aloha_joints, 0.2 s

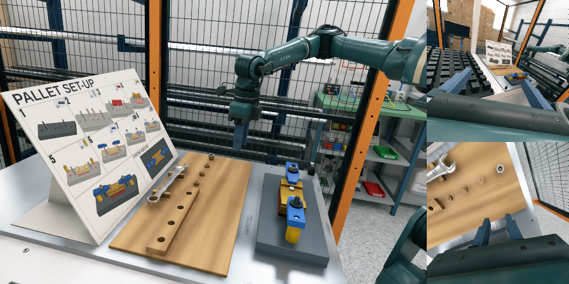R joints 33 98 -47 106 -87 75 64, 335 -505 100, 0 0 -100, -81 -59 0, 33. L joints 18 35 22 103 -66 89 -47, 438 278 287, 31 -95 -7, -95 -31 3, 110. Torso joints 475. Base. Camera 751 78 376, -46 -81 -37, -88 46 8
[0.311, 0.604, 0.387, 1.803, -1.147, 1.551, -0.826, 1.00, 0.584, 1.712, -0.822, 1.851, -1.519, 1.315, 1.119, 0.30, 0.475, 0.000, 0.000, 0.000]

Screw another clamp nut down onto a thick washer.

[0.311, 0.604, 0.387, 1.802, -1.147, 1.551, -0.826, 1.00, 0.581, 1.604, -0.791, 1.588, -1.551, 1.367, 0.784, 0.30, 0.475, 0.000, 0.000, 0.000]
